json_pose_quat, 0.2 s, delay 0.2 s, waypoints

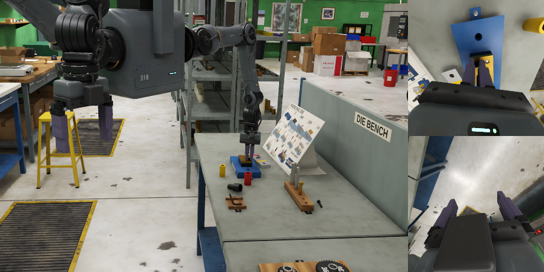R 353 -497 480, 0 0 -100, 0 -100 0, 94. L 90 612 76, 0 0 -100, -91 -41 0, 11. Base. Camera 1008 -969 730, -58 76 -29, 79 61 3
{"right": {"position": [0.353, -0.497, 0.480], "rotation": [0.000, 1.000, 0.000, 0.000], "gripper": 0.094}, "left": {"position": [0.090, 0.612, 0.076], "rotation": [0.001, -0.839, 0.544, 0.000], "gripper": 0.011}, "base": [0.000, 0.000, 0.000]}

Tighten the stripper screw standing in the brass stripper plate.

{"left": {"position": [0.090, 0.612, 0.074], "rotation": [0.001, -0.812, 0.584, 0.000], "gripper": 0.021}}
